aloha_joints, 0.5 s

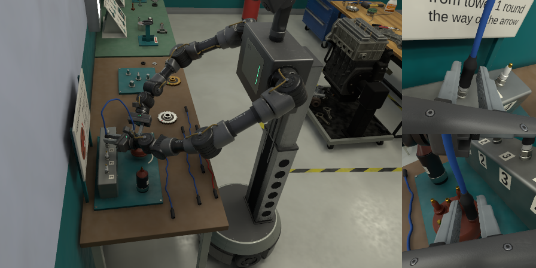R joints 59 24 -95 62 -6 22 -121, 654 -41 125, 33 85 -40, 93 -36 0, 23. L joints 58 8 -97 48 20 -8 -104, 778 8 170, 83 -51 -22, -52 -85 0, 23. Torso joints 893. Base. Camera 694 1225 1251, -21 -72 -66, -97 21 8
[1.005, 0.146, -1.690, 0.831, 0.345, -0.147, -1.820, 0.21, 1.023, 0.411, -1.650, 1.075, -0.097, 0.382, -2.114, 0.21, 0.893, 0.000, 0.000, 0.000]

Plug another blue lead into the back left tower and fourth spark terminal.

[1.020, 0.261, -1.702, 1.032, 0.351, -0.233, -1.850, 0.21, 1.025, 0.462, -1.654, 1.137, -0.100, 0.368, -2.119, 0.21, 0.893, 0.000, 0.000, 0.000]
